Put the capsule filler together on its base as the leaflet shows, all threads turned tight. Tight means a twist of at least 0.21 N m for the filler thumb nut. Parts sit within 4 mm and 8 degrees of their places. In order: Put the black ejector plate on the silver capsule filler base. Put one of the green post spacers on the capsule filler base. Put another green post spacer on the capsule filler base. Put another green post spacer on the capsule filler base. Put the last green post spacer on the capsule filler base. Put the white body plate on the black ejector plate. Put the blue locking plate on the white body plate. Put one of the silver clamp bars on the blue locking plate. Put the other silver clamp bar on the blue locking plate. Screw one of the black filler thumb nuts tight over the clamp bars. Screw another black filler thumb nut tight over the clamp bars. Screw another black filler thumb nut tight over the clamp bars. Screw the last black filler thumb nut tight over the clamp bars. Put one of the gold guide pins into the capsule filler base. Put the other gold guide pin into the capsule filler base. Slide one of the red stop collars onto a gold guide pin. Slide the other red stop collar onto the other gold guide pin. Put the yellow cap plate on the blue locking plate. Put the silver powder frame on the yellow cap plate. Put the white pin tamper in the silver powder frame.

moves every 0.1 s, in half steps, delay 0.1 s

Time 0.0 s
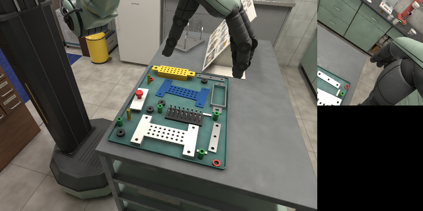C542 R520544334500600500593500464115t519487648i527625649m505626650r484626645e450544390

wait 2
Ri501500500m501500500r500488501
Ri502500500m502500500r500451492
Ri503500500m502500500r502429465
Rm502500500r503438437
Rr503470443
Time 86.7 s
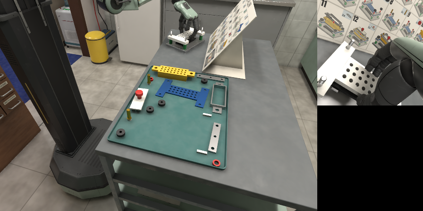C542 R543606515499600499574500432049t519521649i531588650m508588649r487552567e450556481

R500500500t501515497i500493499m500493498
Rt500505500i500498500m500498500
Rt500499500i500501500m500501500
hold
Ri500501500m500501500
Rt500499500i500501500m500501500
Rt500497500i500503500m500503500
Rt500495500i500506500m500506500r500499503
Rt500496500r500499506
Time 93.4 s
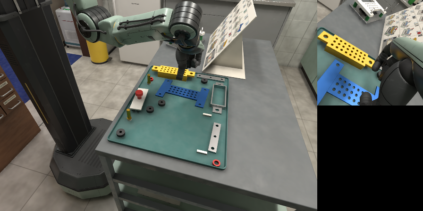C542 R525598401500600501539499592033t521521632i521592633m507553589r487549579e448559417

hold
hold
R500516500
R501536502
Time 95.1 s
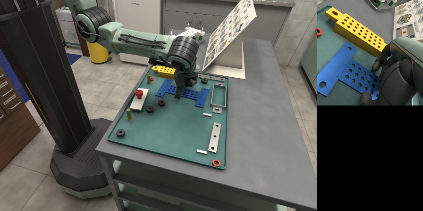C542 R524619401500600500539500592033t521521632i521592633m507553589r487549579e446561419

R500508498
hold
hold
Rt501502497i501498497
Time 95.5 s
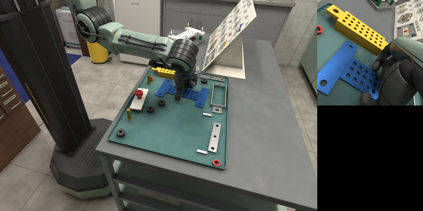C542 R525620401500600500539500592033t521521632i521592633m507553589r487549579e446560418

Rt501505497i501495497
hold
Rt501502500i500501500
Rt500502501i500497499m501499499r500500499
Ri500496499m501499498r500500498
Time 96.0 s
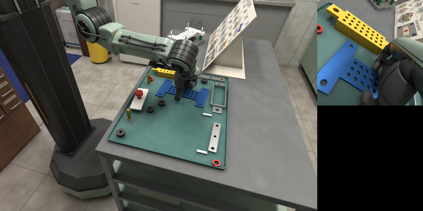C542 R525621401500600500539500592029t522523630i522590631m507553589r487549579e446560418

Rt500502500m500500497
Rt500503499r500500498
Rt500504499i501495499m500500498r500500498
R500504500t500505498m500500498r500500498
Rt500506498i501494498m500500498r500500498
hold
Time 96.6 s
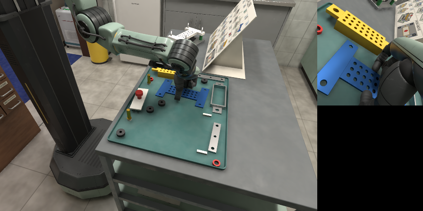C542 R525621401500600500539500592029t522523630i522589630m508553585r487549576e446560418

Rt500507498i501493498m500500498r500501498
hold
Rt500508498i501491498
hold
Rt500510498i501490498m500500499r500500499
hold
Rt501511497i502489497m500500498
hold
R500502500t501512496i502488496r500500499
hold
Rt501513496i502487496m500500499r500501498
hold
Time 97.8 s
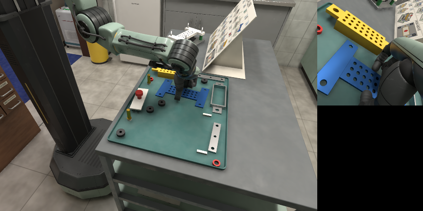C542 R525621401500600500539500592029t522523630i522589630m508553581r487550572e446560418

Rt500515496i502486495m500501498
hold
R498500501t500516496i502484495r500500499
R500488502
R500474502t501517495m500500499
R503454505500502498500t501518494i503483494r500500499
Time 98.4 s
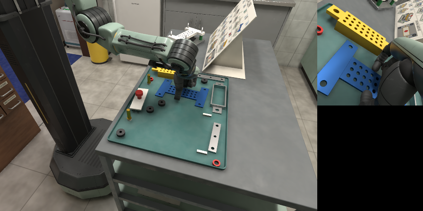C542 R524620401500600500539500592029t521523630i522589631m508554579r487551570e446561419

R503442513500506500500
R505446530500514500500t501519494i503482493m500500499
R507456547500522500500
R510466560500528500500t502520493i503481492m500500499r499501499
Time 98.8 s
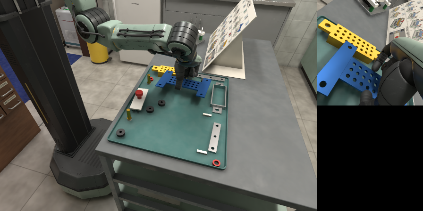C542 R525609404500600500544500590029t522523630i523589631m508554578r487551569e444562421

R512470571500532500500
R511472575500536498500
R511472575500536498500
R512472577502536500500t501521493m500500499r500500499
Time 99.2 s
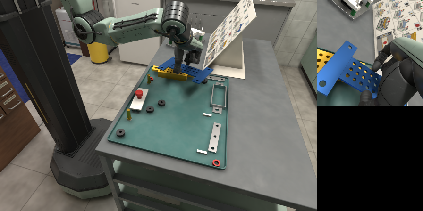C542 R528602419500600499564501576029t522523630i523589631m508554577r486552568e437567430

R512472577502536500500
R512474577500536498500
R512476577500536498500
R512476577500536498500
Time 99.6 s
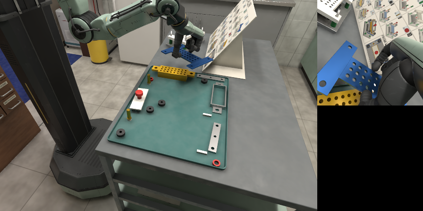C542 R530596436500600499583501556029t522523630i523589631m508554576r486552567e431569438

R512478577500536498500
R512478577500536498500
R510480577502536500500
R512482577502536500500
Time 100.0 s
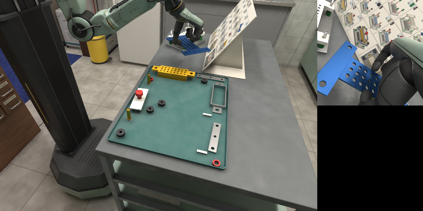C542 R533592453500600499595500531029t522523630i523589631m508554576r486552567e428571444

R512486577500536498500
R512492577500536498500
R512498577500536498500
R512502577500536500500
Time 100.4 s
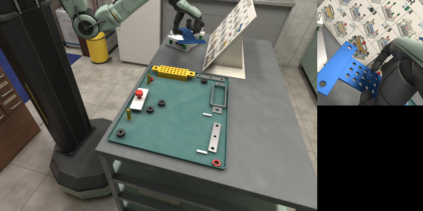C542 R536589470500600500600500503029t522523630i523589631m508554576r486552567e430570450

R512506577500536500500
R512506577500536500500
R512508577500536498500
R513508575500536500500
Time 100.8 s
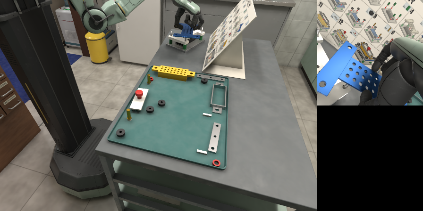C542 R539590487500600499597500475029t522523630i523589631m508554576r486552567e436568459

R511508575500536500500
R513508575500534500500
R511510573502532500500
R510510562502528500500
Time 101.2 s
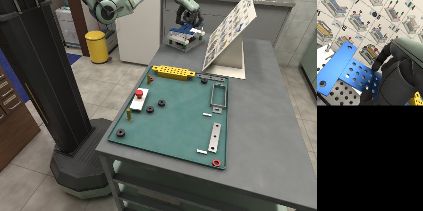C542 R541593504500600499586499449029t522523630i523589631m508554576r486552567e444562471

R507510549500524500500
R504514534500516500500
R503518521500510500500
R502512509
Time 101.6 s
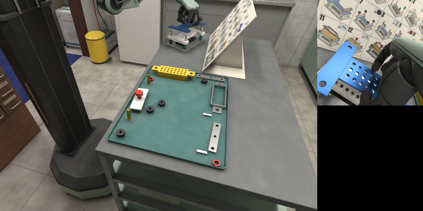C542 R543596515500600499576500435029t522523630i523589631m508554576r486552567e450556481

hold
hold
hold
R499500498503502497500
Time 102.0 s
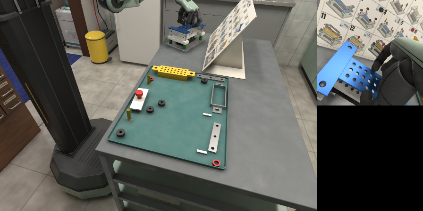C542 R543597516500600499574500433029t522523630i523589631m508554576r486552567e451555482

R499502498505502495500
R499504498507502496500
R499502496505502497500
R500504498502502499500
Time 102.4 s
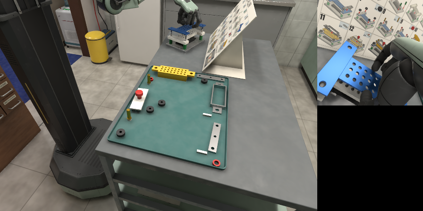C542 R543598516503600503573500432029t522523630i523589631m508554576r486552567e450556480

R500506500
R500508500
R500508500
R500508500
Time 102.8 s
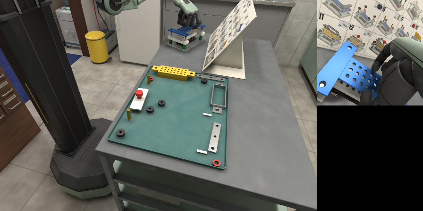C542 R543600516503600504573500431029t522523630i523589631m508554576r486552567e449557480

R498506500
R498504500
hold
hold
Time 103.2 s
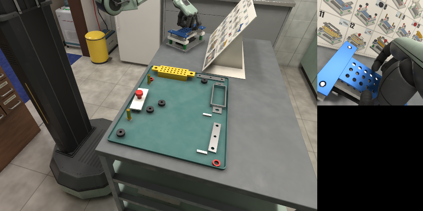C542 R543601516503600504573500431029t522523630i523589631m508554576r486552567e449557480

hold
R500512498
R500526498
R500528500
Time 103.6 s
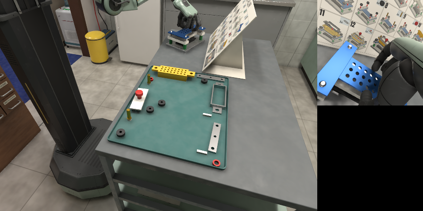C542 R543603516503600503573500431029t522523630i523589631m508554576r486552567e449557480

R498522500
R500510500
R500502500
hold
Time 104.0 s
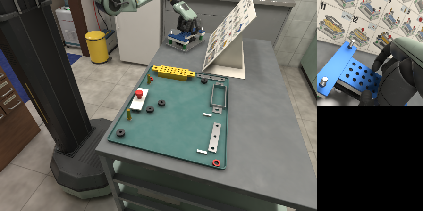C542 R543607516503600504573500431029t522523630i523589631m508554576r486552567e448557479

hold
Rt501511497i501490497
Rt501500500i500499500
Rt500499501i500501500
Rt498499502
Ri500502501
Rt498499503i499502502
Rt500494510i498505508m500500501r500500501
Rt499490514i498509514m500499506r500498505
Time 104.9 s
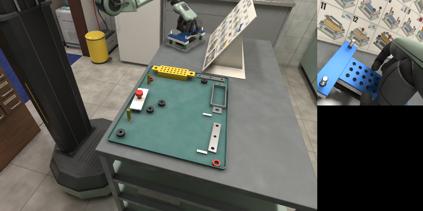C542 R543607516503600504573500431032t520521633i522591632m508554576r486552567e448557479

Rt499491514i498507516m500500507r501497508
Rt502492508i499505510m500500507r501497508
Rt501497503i499505505m500500507r500499507
Rt502499500m500499506
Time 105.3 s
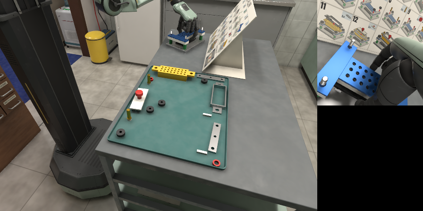C542 R543607516503600504573500431049t521510649i520601649m508553584r487548576e448557479

Rt501498500r500500503
Rt500498500m500500502
Rt498498500
R500498500m500500501
hold
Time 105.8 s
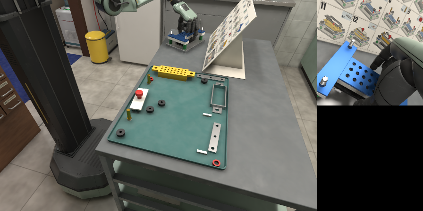C542 R543607516503600504573500431052t521508649i519605650m508552589r487548579e449557479

R500498500
R499490498
R499478498
R498464489
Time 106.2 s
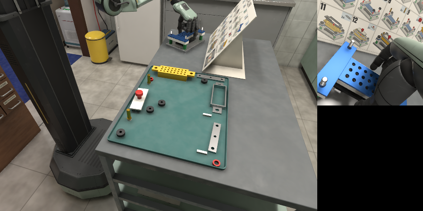C542 R543606516503600504573500431052t520508649i519605650m508552590r487548579e448557479

R500452475500498500500
R499452452502496499500
R495462427502496499500
R494470406502494500500
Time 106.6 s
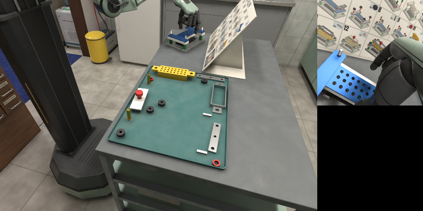C542 R543597510504600505574500433052t520508649i519605650m508552590r487548579e447559476

R494474396504494501500
R493480393504494499500
R493486391502494499500
R493490391502494500500
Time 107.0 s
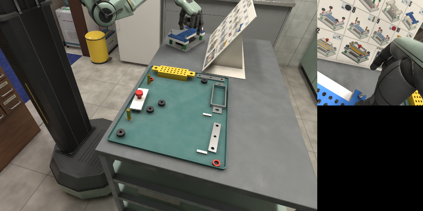C542 R542591489504600508577502436052t520508649i519605650m508552590r487548579e442565464

R495492392502492500500
R495494392502492499500
R493496391502494499500
R493496391502494499500
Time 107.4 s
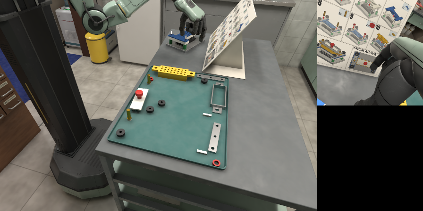C542 R540589465504599511581503441052t520508649i519605650m508552590r487548579e436568454

R494496389502494499500
R494500389502494499500
R493502391502494500500
R493500391502494500500
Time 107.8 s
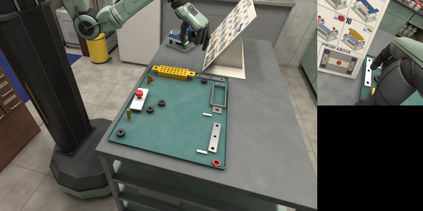C542 R539588441504599514584504445052t520508649i519605650m508552590r487548579e432570446

R493502391502494499500
R495504392502494499500
R495506392502494499500
R493506391502494500500
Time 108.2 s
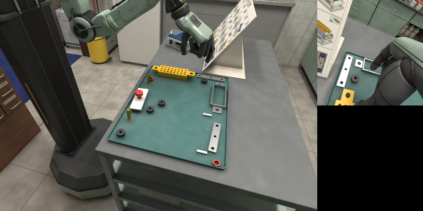C542 R538589417503599516586505450052t520508649i519605650m508552590r487548579e433569439

R494508389502494500500
R494508389504494499500
R493510391504494499500
R493512391502494500500
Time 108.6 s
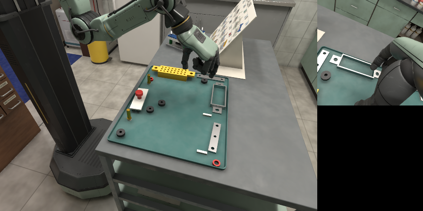C542 R536591393502598520589507455052t520508649i519605650m508552590r487548579e436567429

R493512391502494500500
R495512394502494500500
R494512396502494499500
R494512404502496499500
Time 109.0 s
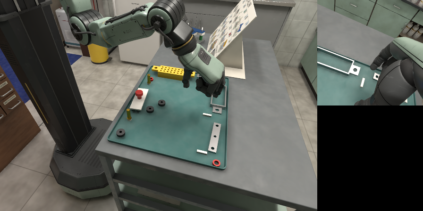C542 R535593369501597523591509460052t520508649i519605650m508552590r487548579e442562416

R495514417500496500500
R496516439
R497520462500498500500
R498518481
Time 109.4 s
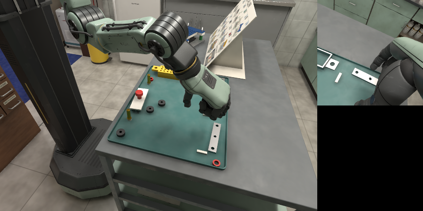C542 R534597351500597525593509463052t520508649i519605650m508552590r487548579e445555404

hold
hold
R500500502
hold
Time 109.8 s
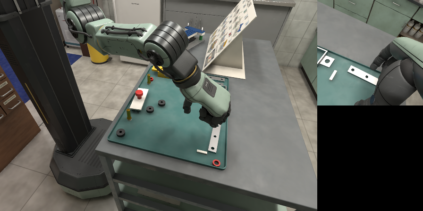C542 R534599348500597525593509464052t520508649i519605650m508552590r487548579e446554403

R500510500
R502526500498500500500
R502542500
R500552502
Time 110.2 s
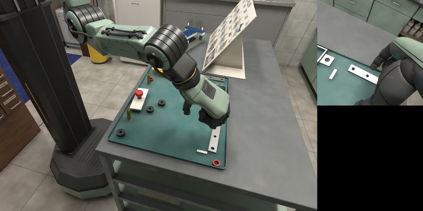C542 R534602348500597524593509464052t520508649i519605650m508552590r487548579e446555403

R500550502
R500538500
R500524500
R500518500
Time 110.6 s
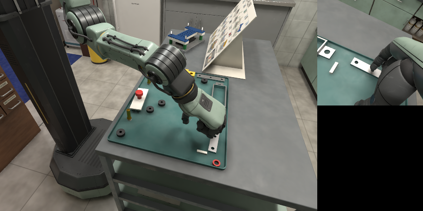C542 R534612348500597524593509464052t520508649i519605650m508552590r487548579e445555404

R498512501
R491510504
R484510506
R477508509
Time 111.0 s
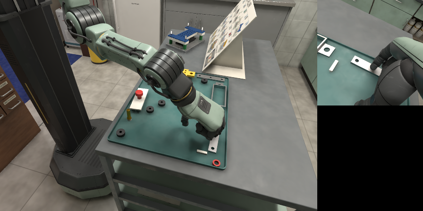C542 R533613348501597523593508464052t520508649i520606650m508552590r487548579e444556404

R472508512i500496500
R472508514i500495500
R474508512i500494500
R481508510i500493500
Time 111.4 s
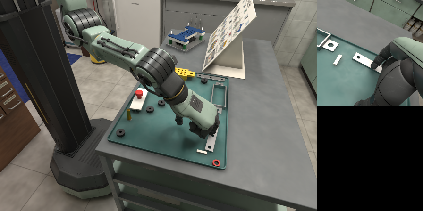C542 R529614350502597523593507464054t519508649i520608650m508552590r487548579e440559407

R486502507
R493494504i500493500
R498480501
R500460500
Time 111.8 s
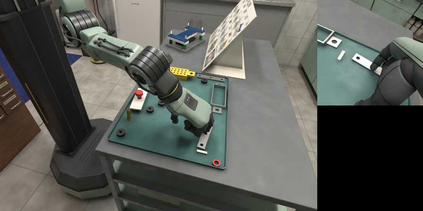C542 R526613351501597523593508464051t519508649i520603650m508552590r487548579e438560409

R500454500i500502500
R500458500500500500500i500504500
R500472500
R500488500
